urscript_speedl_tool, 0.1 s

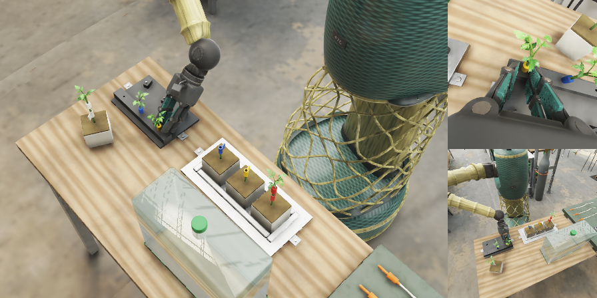R -173 1204 878, -50 73 -47, -68 0 73, 24. Camera 1248, 0 84 55, 100 1 0

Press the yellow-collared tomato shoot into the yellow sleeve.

speedl(in_tool([0.000, 0.000, 0.000, 0.00, 0.00, 0.00]), a=5)
rq_move(201)
